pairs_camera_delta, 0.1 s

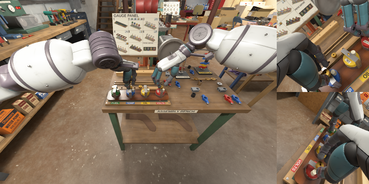R 130 -46 540, -6 73 68, -99 3 -12, 19, tips 21 39 153, 34 77 154, 9 78 154. L -47 -43 539, 2 70 71, -27 69 -67, 18, tips 21 -39 153, 34 -77 154, 9 -77 154. Base. Head 0 43. Camera 450, 0 -73 -68

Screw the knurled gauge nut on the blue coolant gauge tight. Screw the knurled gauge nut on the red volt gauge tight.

R: position x=-1 y=+0 z=+2 rotation rx=+0.0 ry=-17.0 rz=-16.2 grip=-1 thumb thumb_x=+0 thumb_y=+0 thumb_z=+0 index index_x=+0 index_y=-1 index_z=+0 middle middle_x=+0 middle_y=+0 middle_z=+0 | L: position x=+2 y=-1 z=+0 rotation rx=+1.0 ry=-17.4 rz=-15.6 grip=+1 thumb thumb_x=+0 thumb_y=+0 thumb_z=+0 index index_x=+0 index_y=+0 index_z=+0 middle middle_x=+0 middle_y=+0 middle_z=+0 | base forward=+0 left=+0 turn_left=+0.0
